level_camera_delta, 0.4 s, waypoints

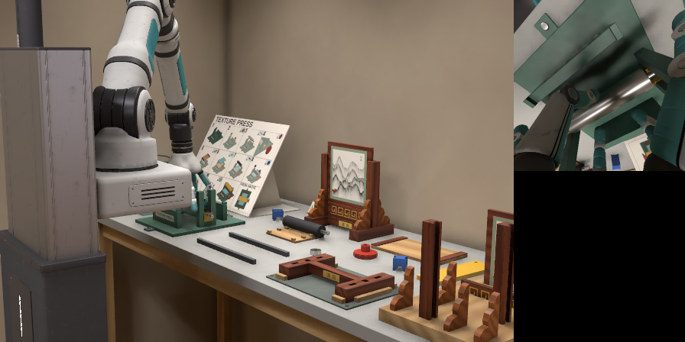R -202 433 1969, 3 100 4, 81 -5 58, 70, tips 0 -14 146, 111 -36 130, 34 46 147, -33 47 147, -110 -36 130. Base. Camera 494, 0 17 99, 100 0 0

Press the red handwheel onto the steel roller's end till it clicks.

R500426499500500500499t500499500i501500499m500500500r500500500l498499499 B500500500
